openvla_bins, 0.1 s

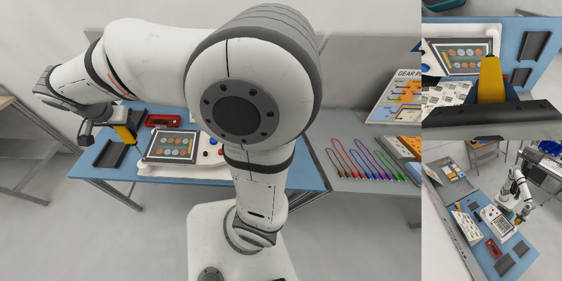R -302 -46 502, -3 25 97, -100 2 -3, 42. Base. Head -8 51. Camera 641, 0 -63 -78

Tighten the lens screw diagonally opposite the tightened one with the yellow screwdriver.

128 130 130 128 128 128 74 128 128 128 128 128
